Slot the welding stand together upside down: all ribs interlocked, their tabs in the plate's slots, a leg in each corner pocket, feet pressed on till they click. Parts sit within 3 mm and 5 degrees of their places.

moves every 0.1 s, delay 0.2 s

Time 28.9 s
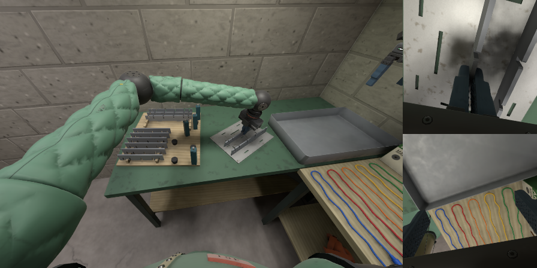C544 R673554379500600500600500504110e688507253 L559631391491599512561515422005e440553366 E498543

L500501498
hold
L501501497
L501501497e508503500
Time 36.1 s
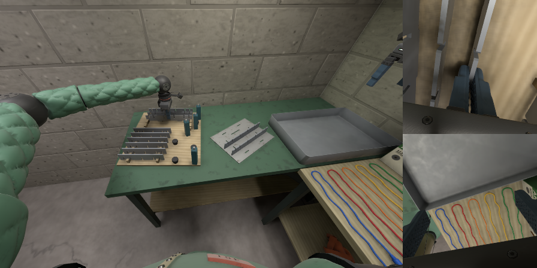C544 R674554379500600500600500504110e690508253 L450629425500600500501500400005e358558338 E498543

L500478499e505491504
L500465499501499500500e504483504
L501458498501498500500
L504458497501497500500
L507460497501497500500
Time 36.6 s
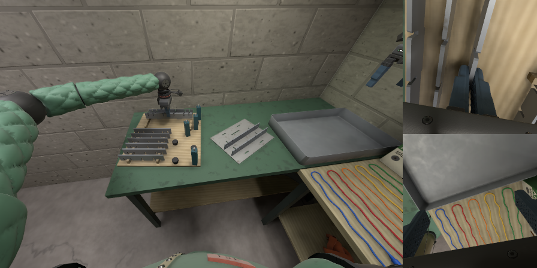C544 R674555379500600500600500504110e690508252 L450623425500600500501500400005e358555338 E498543

L509465496501497500500
L511467494501497500500
L515470493501497499500e510488507
L518472491501497499500e513488509
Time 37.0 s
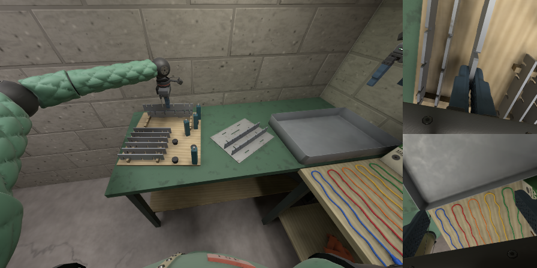C544 R674554379500600500600500504110e690508253 L453606424499600501506501400005e358548338 E498543

L521475489501496500500e516490511
L523479488501496500500e516494511
L526483488501496500500e518494512
L528487487501496500500e520495513
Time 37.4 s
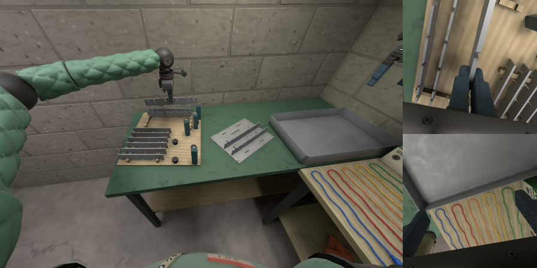C544 R674554379500600500600500504110e690508253 L460596421500600502511502401005e361542340 E498543

L531489485501496500500e522496514
L533491485501496500500e524498515
L536495484501495500500e525498515
L540498482501494500500e529500517
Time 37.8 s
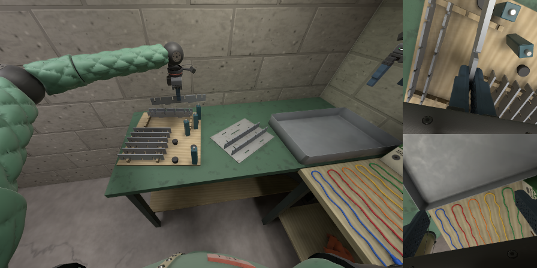C544 R674554379500600500600500504110e690508253 L474591415499600504517504402005e368539345 E498543

L542500481502494500500e531499517
L543503480502493500500
L546507479502493500500
L547508479501493500500
